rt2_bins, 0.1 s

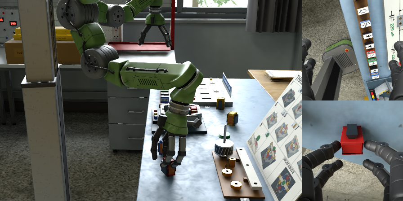R 258 -423 53, -25 -7 -96, 27 -96 0, 35, tips 18 -25 147, 18 26 147, -18 26 147, -18 -26 147. L 390 441 242, 0 0 -100, 88 -48 0, 126, tips 18 74 147, 18 -74 147, -18 -74 147, -18 74 147. Base. Camera 50 -1366 574, 16 93 -33, 98 -17 0

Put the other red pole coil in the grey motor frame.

0 128 128 128 128 128 128 224 128 130 126 128 124 125 128 123 124 128 133 124 128 128 128 128 128 128 0 128 128 128 128 128 128 128 128 128 128 128 128 128 128 128
